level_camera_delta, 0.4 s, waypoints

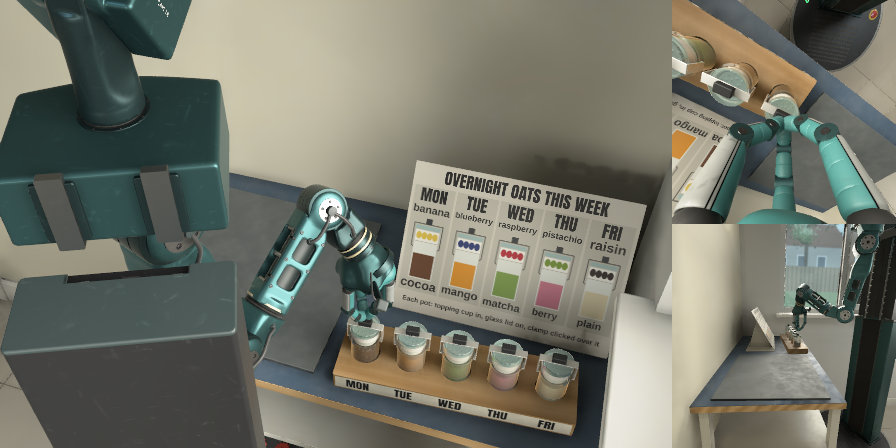R 27 1051 861, -1 100 0, -96 0 27, 0, tips 0 -6 153, 6 3 152, -6 3 153. Base. Camera 2012, -2 70 72, 100 2 0

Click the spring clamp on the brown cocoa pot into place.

R480457442500500500500t500501494i494497492m507496491 B500500500
